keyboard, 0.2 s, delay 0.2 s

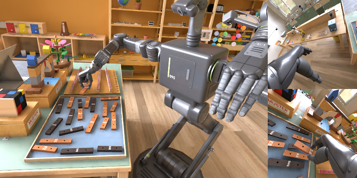R -265 475 962, 0 100 0, -99 0 15, 10, tips 15 29 125, 15 64 126, 6 44 68, -10 41 60, -22 40 54. L 226 183 335, 0 100 0, 76 0 65, 96, tips 15 12 123, 21 -106 124, 4 -106 125, -13 -107 122, -28 -104 102. Base. Camera 586, 3 44 90, 100 -7 0

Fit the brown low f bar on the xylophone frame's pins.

R> d4 w30 e8 x10
